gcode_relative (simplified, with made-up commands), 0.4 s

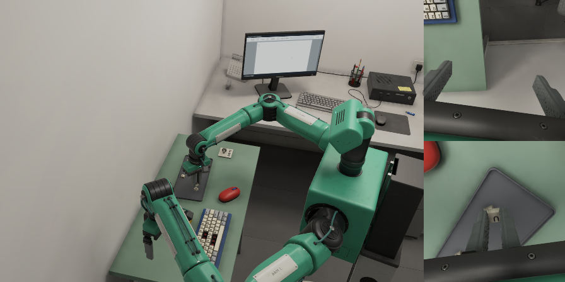R 646 -69 70, -1 0 -100, 50 86 0, 15. L 520 430 273, 0 0 -100, 0 100 0, 110. Base. Camera 34 1175 1317, 32 -74 -59, -90 -43 4

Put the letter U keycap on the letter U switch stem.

T1 G91 G1 X-65.7 Y92.5 Z-0.1 A0.3 B-0.4 C18.8 S0.0
T2 G91 G1 X-0.1 Y0.4 Z-0.1
